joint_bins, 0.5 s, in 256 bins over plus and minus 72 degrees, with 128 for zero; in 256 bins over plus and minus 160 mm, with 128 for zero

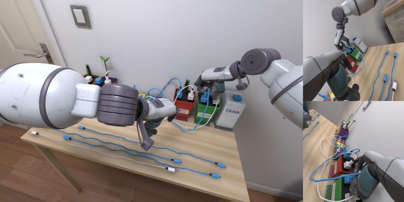R joints 127 42 -79 82 96 -59 -27, 913 -150 180, 21 -2 -98, 47 88 8, 0, tips 23 45 132, 27 72 135, 9 56 78. L joints 141 46 -96 128 57 -62 56, 674 12 171, 24 0 -97, -78 59 -20, 35, tips 23 -20 140, 23 -96 141, 9 -54 92. Torso joints 285. Base. Camera 334 -27 578, 74 18 -65, 25 -97 2

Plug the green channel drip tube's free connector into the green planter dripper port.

127 128 128 128 128 129 128 0 128 128 128 128 128 128 128 128 128 128 128 128 128 128 128 128 75 128 128 128 128 128 128 128 128 128 128 128 128 128
